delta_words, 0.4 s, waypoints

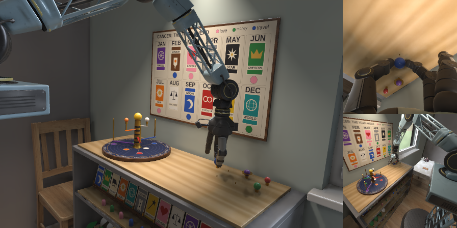R 203 335 969, -1 100 0, 2 0 100, 27, tips 0 -26 176, 30 105 172, 0 24 178, -30 103 173. Camera 1301, 1 16 99, 100 -5 0

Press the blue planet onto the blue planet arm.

R up 2 tipaway 0 close 14t500510497i500494502m500486495r500494503
